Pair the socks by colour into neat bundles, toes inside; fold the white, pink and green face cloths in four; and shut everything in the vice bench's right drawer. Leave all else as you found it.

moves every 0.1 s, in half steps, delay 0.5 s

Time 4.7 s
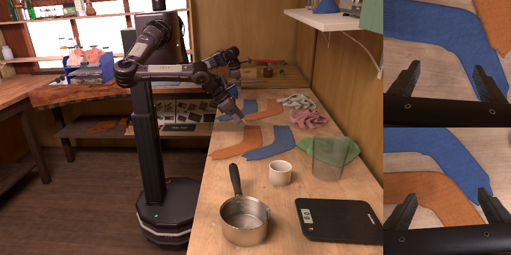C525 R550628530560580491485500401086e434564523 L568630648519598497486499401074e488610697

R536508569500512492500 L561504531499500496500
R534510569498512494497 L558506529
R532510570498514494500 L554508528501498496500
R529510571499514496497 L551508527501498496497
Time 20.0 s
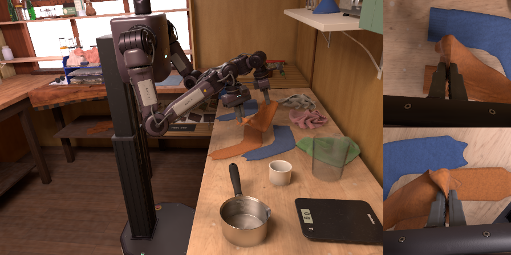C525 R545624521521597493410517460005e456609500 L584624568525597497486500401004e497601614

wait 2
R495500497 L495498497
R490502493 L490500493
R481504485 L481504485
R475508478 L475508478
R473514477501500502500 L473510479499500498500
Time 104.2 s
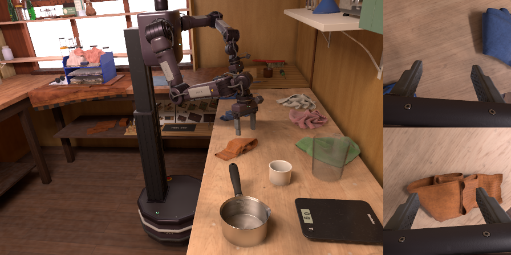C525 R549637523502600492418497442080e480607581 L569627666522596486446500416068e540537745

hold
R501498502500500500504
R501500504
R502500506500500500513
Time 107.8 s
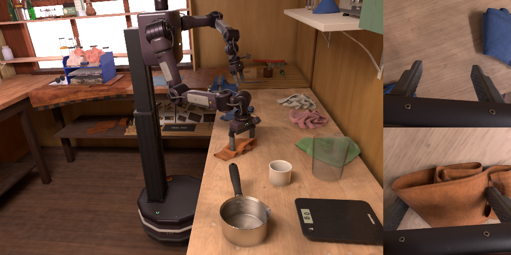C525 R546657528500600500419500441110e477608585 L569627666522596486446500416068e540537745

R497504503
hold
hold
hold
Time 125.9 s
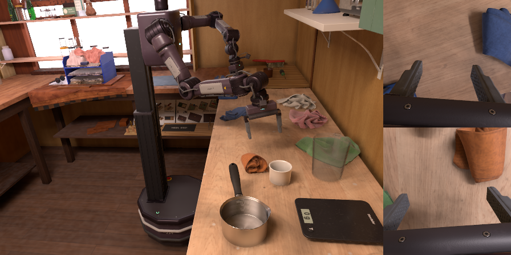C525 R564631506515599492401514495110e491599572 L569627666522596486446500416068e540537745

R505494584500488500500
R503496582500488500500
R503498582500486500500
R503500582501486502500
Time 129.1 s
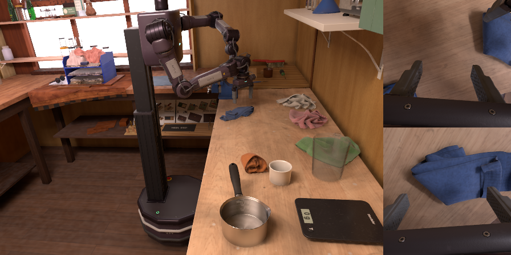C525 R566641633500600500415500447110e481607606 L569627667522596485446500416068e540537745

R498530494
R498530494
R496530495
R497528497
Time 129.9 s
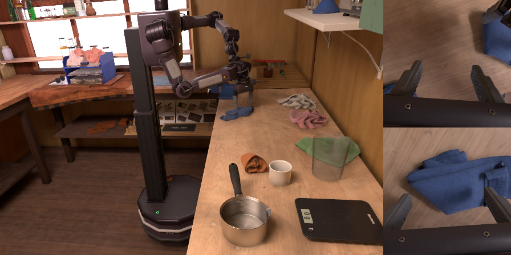C525 R566649632500600500415500447102e480608605 L569627667522596485446500416068e540537745

hold
R498500499
hold
hold
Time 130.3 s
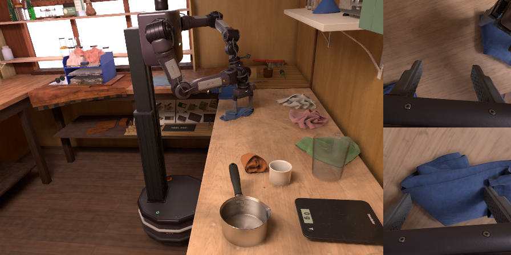C525 R566656631500600500415500447102e479608604 L569627667522596485446500416068e540537745

hold
hold
R496500495
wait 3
R498500499
R498502499
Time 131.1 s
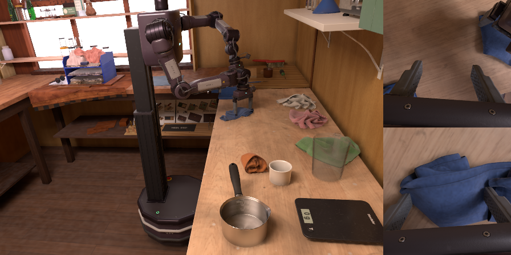C525 R566657631500600500415500447102e479608604 L569627667522596485446500416068e540537745

R498506499
R498506499
R497506497
R497508497
R497506497500500500490
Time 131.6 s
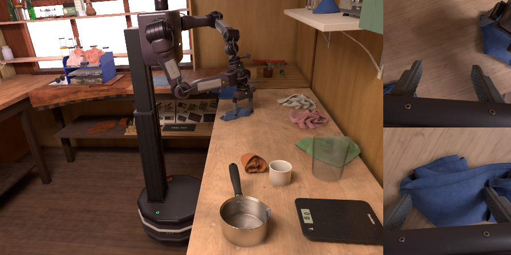C525 R566657631500600500415500447102e479608604 L569627667522596485446500416068e540537745

hold
R497506497
hold
hold
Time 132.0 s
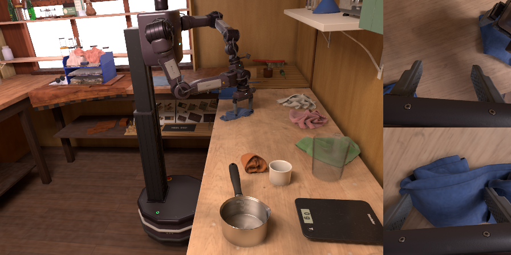C525 R566658631500600500415500447102e479608604 L569627667522596485446500416068e540537745

hold
R498506499500498500490
R498504499
R496504499500500500497
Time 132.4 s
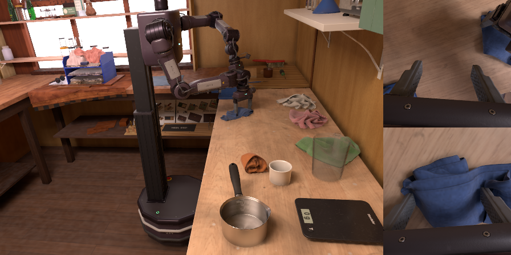C525 R566658631500600500415500447093e479608603 L569628667522596485446500416068e540537745

hold
R498504499500500500490
hold
R496502499
hold
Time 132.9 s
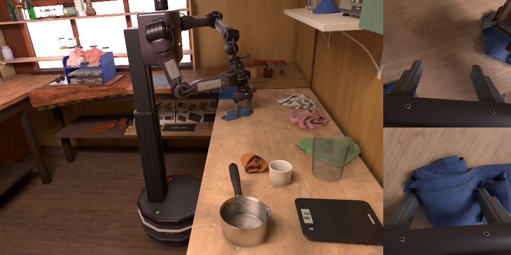C525 R566658631500600500416500446081e479608603 L569627667522596485446500416068e540537745

R498504499500500500490
hold
hold
hold
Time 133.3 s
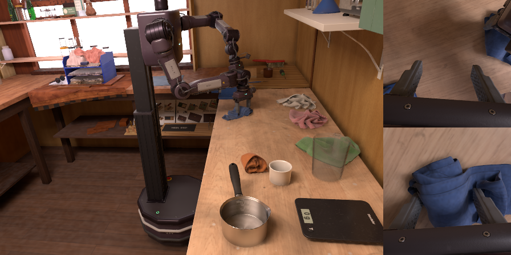C525 R566658631500600500416500446071e479608603 L569627667522596485446500416068e540537745

R498504499500500500490
hold
hold
hold
R495504497500500500490
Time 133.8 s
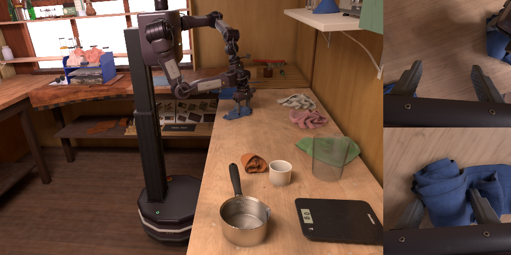C525 R566658631500600499416500446062e479608603 L569627667522596485446500416068e540537745

hold
R498504499502500501497
hold
R496506499500500500490
hold
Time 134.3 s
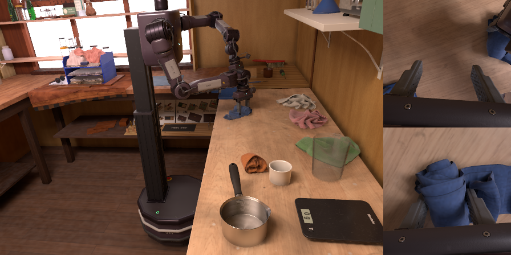C525 R566658631500600499416500446053e479608603 L569627667522596485446500416068e540537745

hold
hold
R497506497500500500490
R497506497500500500490
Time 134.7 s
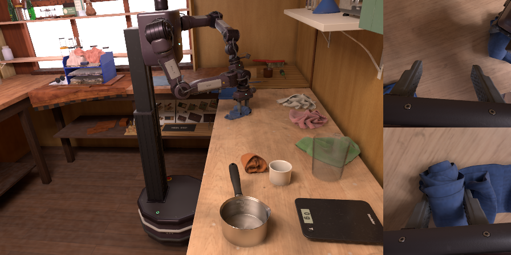C525 R566658631500600500416500446036e479608604 L569627667522596485446500416068e540537745

R496506499500500500493
hold
hold
hold
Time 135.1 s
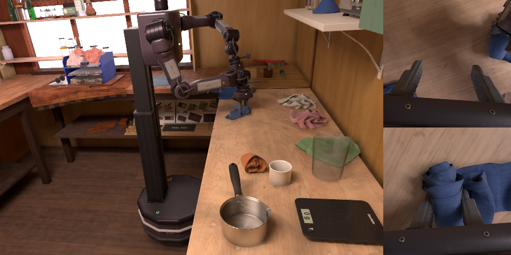C525 R566658631500600500416500447029e479608603 L569627667522596485446500416068e540537745

hold
R497508497
R497508497501500502490
R495506497501500502490
R496506499500500500490
R498508499500500500490
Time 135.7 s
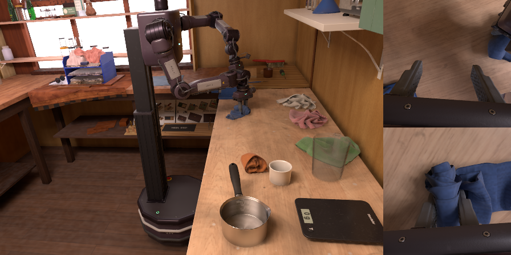C525 R566658631501600500415500447025e479608603 L569627667522596485446500416068e540537745

R495506497500500500490
R495506497
hold
hold
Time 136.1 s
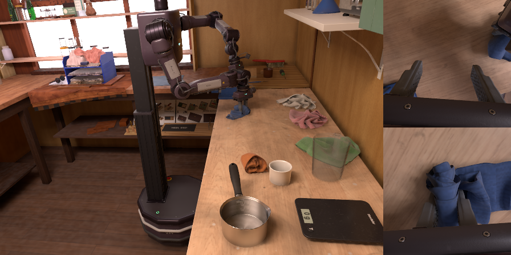C525 R566658631500600500415500447023e479608604 L569627667522596485446500416068e540537745

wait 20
R498492499500500500500
R497484497500502500500
R496464495499504496500
R495442489500508492500
R491434484500512492500
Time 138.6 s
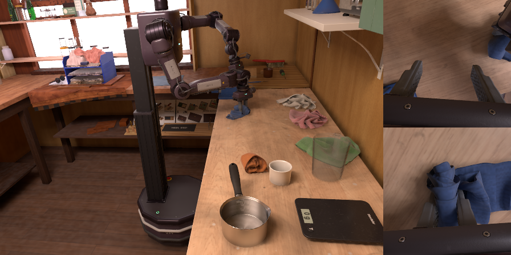C525 R566658631501600500415500447022e479608603 L569627667522596485446500416068e540537745

R490436478500514492500
R490440472499516490500
R487444462501518489500
R483450455499518490500
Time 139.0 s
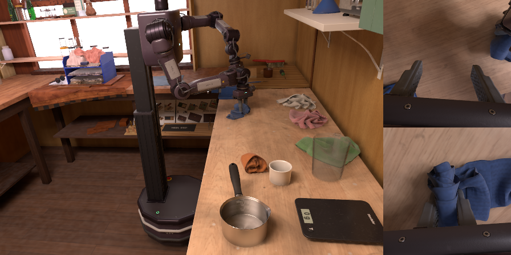C525 R566653630503600499414502449022e477609602 L569628667522596485446500416068e540537745

R482456451499520490500
R481464447499520490500
R482470443499520490500
R480480439502522491500
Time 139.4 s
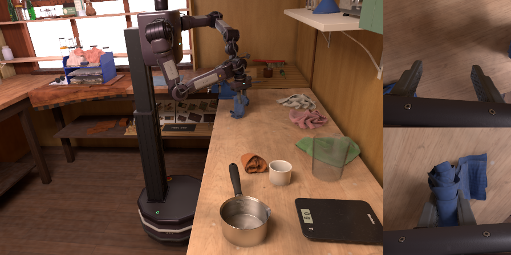C525 R564639625510599499409509459022e474610599 L569627667522596485446500416068e540537745

R480488437502522491500
R479494435500522492500
R479496435500522492500e467500493
R479496435502520493500e466500499
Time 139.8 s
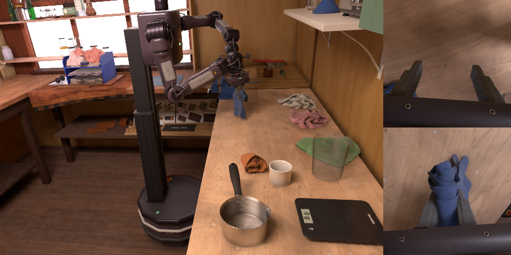C525 R560630614518598496405516473021e469611592 L569627666522596485446500416068e540537745

R480498437502518493500e470500498
R481498435500518494500e475500499
R481496435498518494500e478500504
R481498435501516496500e484500509
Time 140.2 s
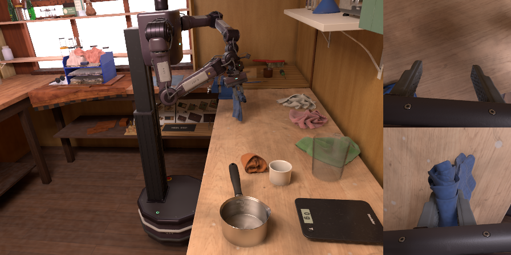C525 R556627600523597494403522489021e460611589 L569627666522596485446500416068e540537745

R482500437501514496500e486500510
R485498454499512496500e494500508
R490498474499508498500e499500504
R494498487500504500490e504500501
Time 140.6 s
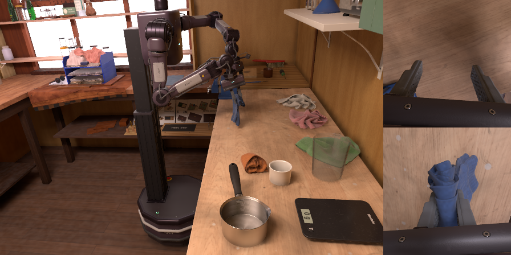C525 R553627587527596492404527501021e455611589 L569628666522596485446500416068e540537745

Re504500499
hold
hold
hold
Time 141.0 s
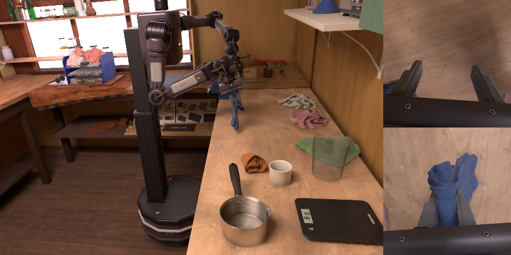C525 R549627574529595489405530511021e451611592 L569627666522596486446500416068e540537745

hold
hold
hold
hold
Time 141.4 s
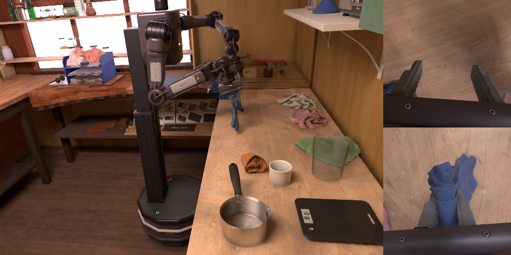C525 R549627572529595489405530512020e451611593 L569627666522596485446500416068e540537745

B500499500
B500494500
B500485500
B499475500
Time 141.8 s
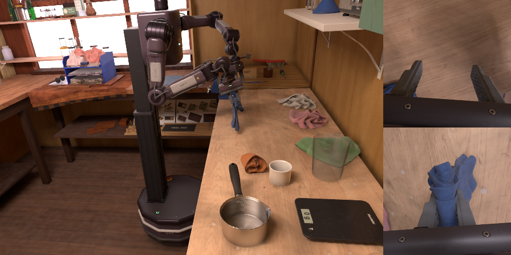C525 R549627572529595489405530512020e451611593 L569627666522596485446500416068e540537745

R497502490 B499466500
B499459500
B499452501
B499447501
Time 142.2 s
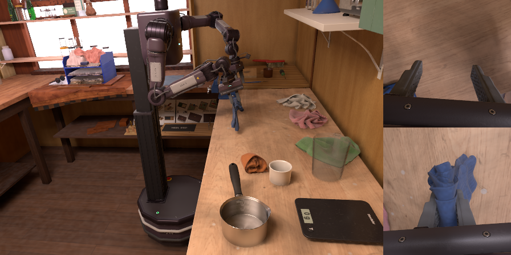C525 R549627572529595488405530512020e450611590 L569628665522596485446499416068e539537742

B499443501
B498440500
B498439500
B498439500
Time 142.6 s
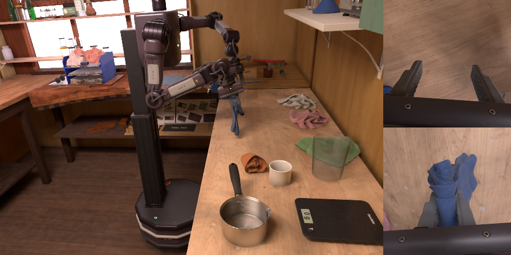C525 R546627555529595489405530512020e448611573 L566627649522596485446500416068e537537725

B499441501
B499444501
B499448500
B499454500
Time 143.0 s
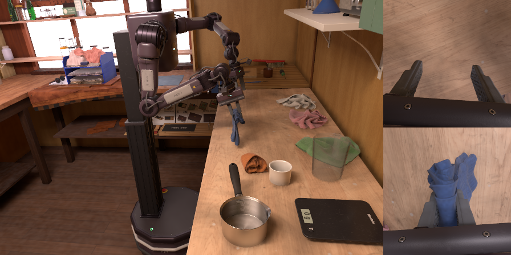C525 R542627530528595489405530512020e443611546 L562628624522596485446500416068e532537699

B499461501
B499469501
B499477500
B499486500
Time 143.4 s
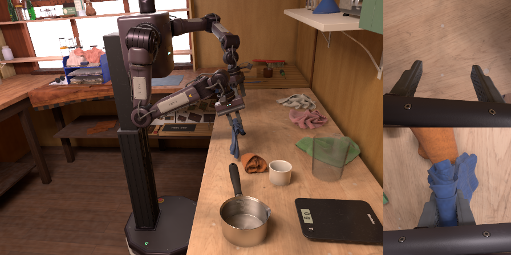C525 R538627507529595489405530512020e440611527 L558627601522596486446500416068e529537680

hold
hold
B500500500
hold
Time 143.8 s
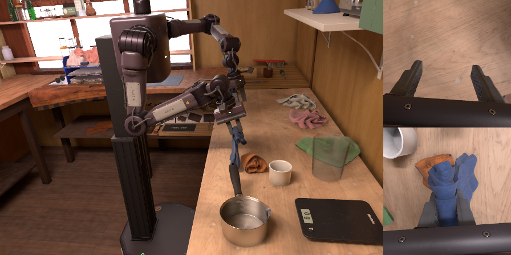C525 R536627489529595489405530512020e438611509 L555627583522597486446500416068e526537662

hold
hold
hold
hold
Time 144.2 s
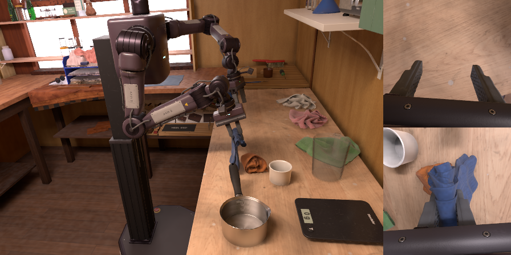C525 R535627486529595489405530512020e437611505 L555627580522596486446500416068e525537659

hold
hold
hold
R500502500501500498500
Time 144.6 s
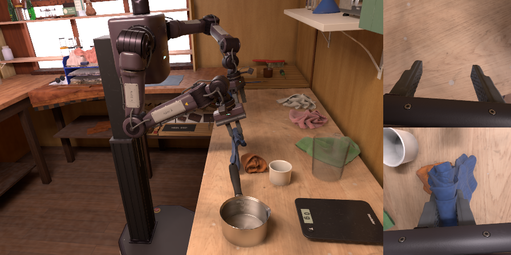C525 R535627486529595489405530512020e437611505 L555627580522596486446500416068e525537659

R504506501
R507514504503502495500
R509522504504502493500
R501526504505500495500
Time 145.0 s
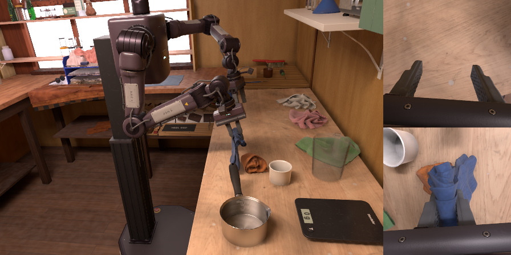C525 R535627486529595489405530512020e437611505 L555627580522596486446500416068e525537659

R490524503505500496500
R482522501504500499500
R474518503504498501500
R472516504503500503500
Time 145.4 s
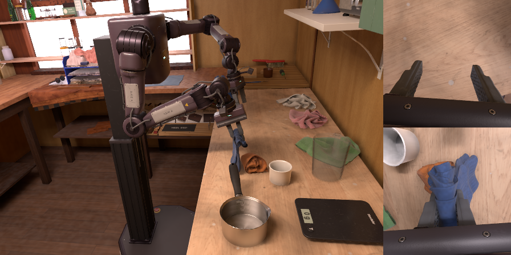C525 R537630487531595490406532512020e436611509 L555627580522596486446500416068e525537659

R472516504503500503500
R473518501502500506500
R474518503502500506500
R474522503502502508500
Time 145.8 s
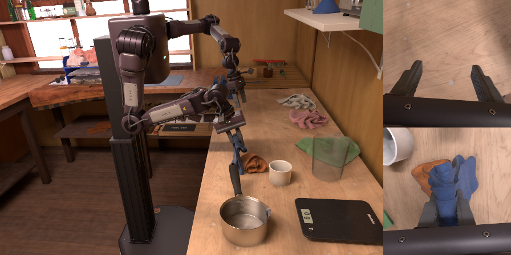C525 R535634487533594493407534513020e434610514 L555627580522596486446500416068e525537659

R476522503502502508500
R474522503500500508500
R474520503500500508500
R476520503502502508500
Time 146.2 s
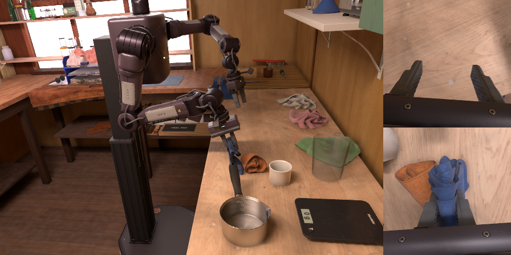C525 R530638488530595496406531513020e430609518 L555627580522596486446500416068e525537659

R474522503502502508500
R474522503500500508500
R474520503500500508500
R473520501503500510500
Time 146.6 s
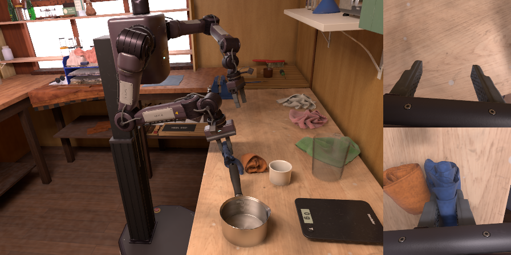C525 R524644489525597496404525513020e426608518 L555627580522596486446500416068e525537659

R474520503503500510500
R474520503501502512500
R474520503502502516500
R480516502502500514500
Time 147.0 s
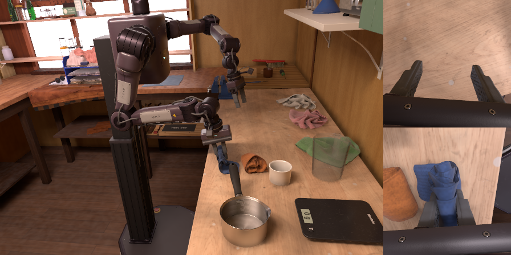C525 R519648489519598497403519513020e423608518 L555627580522596486446500416068e525537659

R488510501501500510500
R494504500502500506500
hold
hold
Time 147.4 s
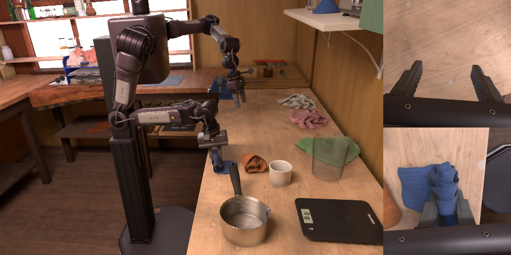C525 R514653490511599498402511513020e421607517 L555627580522596486446500416068e525537659

hold
hold
R496500501
hold
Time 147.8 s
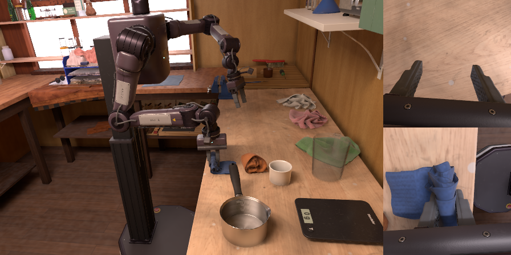C525 R511656490504600500401504513020e422608516 L555627580522596486446500416068e525537659

R498500501
hold
hold
R502500499500500500505
R508500498499500498510
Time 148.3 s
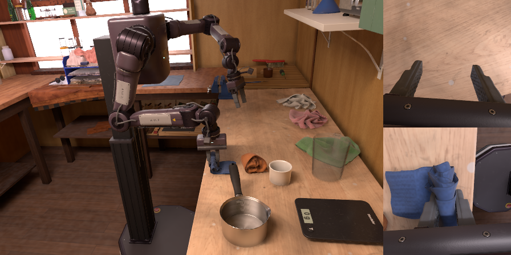C525 R511656490504600499401504513020e422607516 L555627580522596486446500416068e525537659

R512500499
R512498499500500500525
R510498497499500498500
R510498497499500498526
R510498499
R510498499499500498516
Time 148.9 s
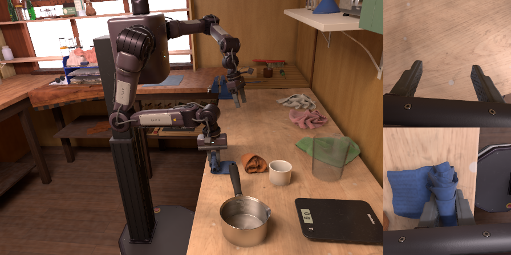C525 R512656490504600499401505513020e422608515 L555627580522596486446500416068e525537659

R510498499
R510498497501500498500
R506494498501500496500
R502490499498500494500
